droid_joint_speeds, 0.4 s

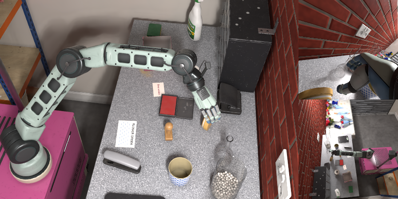R joints 136 -40 119 61 6 59 59, 1040 26 1075, 25 2 -97, 57 -81 13, 55, tips 13 7 105, 17 74 106, 3 75 105, -10 77 102, -23 77 91. Camera 928 -736 2094, -9 61 -79, 99 15 -1

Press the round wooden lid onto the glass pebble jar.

[0.04, 0.02, 0.16, 0.01, 0.16, -0.11, -0.70, 0.25, 0.000, 0.000, 0.000, 0.000, 0.000, 0.000, 0.000, 0.000, 0.000, 0.000, 0.000, 0.000, 0.000, 0.000, 0.000]
